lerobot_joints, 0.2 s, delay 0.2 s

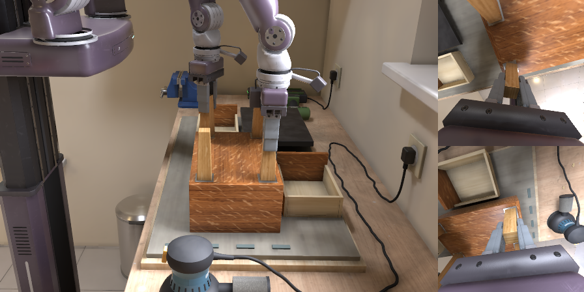R joints 12 42 31 75 1 33 170, 495 -279 236, -1 1 -100, -4 -100 -1, 28. L joints -37 31 37 93 0 19 -170, 356 -30 234, 0 0 -100, -45 -89 0, 28. Torso joints 994. Base. Camera 391 -1136 589, 0 92 -39, 100 1 1
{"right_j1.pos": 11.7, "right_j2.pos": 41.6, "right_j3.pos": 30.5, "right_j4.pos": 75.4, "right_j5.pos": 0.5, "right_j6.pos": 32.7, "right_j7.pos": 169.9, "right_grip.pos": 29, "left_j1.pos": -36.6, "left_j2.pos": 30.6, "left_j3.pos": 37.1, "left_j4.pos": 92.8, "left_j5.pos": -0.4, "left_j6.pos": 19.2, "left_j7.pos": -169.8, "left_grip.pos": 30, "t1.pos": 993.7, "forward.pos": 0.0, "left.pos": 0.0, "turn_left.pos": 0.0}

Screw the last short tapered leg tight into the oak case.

{"right_j1.pos": 11.6, "right_j2.pos": 41.5, "right_j3.pos": 30.6, "right_j4.pos": 75.5, "right_j5.pos": -0.2, "right_j6.pos": 32.5, "right_j7.pos": 170.9, "right_grip.pos": 50, "left_j1.pos": -36.5, "left_j2.pos": 30.5, "left_j3.pos": 37.0, "left_j4.pos": 92.9, "left_j5.pos": -0.3, "left_j6.pos": 19.4, "left_j7.pos": -170.2, "left_grip.pos": 50, "t1.pos": 993.9, "forward.pos": -0.1, "left.pos": 0.2, "turn_left.pos": 0.0}
